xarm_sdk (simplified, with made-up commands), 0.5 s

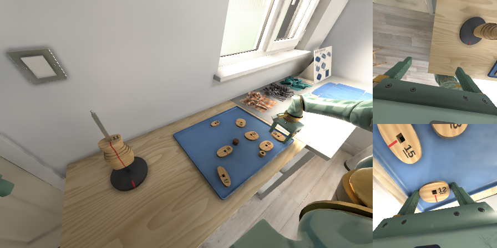R 365 -699 18, 0 0 -100, 99 -16 0, 80. L 414 256 298, 0 0 -100, 0 -100 0, 110. Base. Head -28 42. Camera 193 -40 519, 66 -35 -67, -47 -88 0
right.set_servo_cartesian([365.0, -698.6, 18.2, -179.9, 0.1, 80.9])
right.set_gripper_position(615)
left.set_servo_cartesian([413.6, 255.5, 298.1, 180.0, 0.0, 0.1])
left.set_gripper_position(850)
base.move(0.0, 0.0, 0.0)
head.move(-28.1, 41.9)

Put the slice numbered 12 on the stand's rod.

right.set_servo_cartesian([364.6, -698.1, 18.5, -179.9, 0.2, 80.9])
right.set_gripper_position(537)
left.set_servo_cartesian([413.9, 255.8, 297.9, 180.0, 0.0, 0.1])
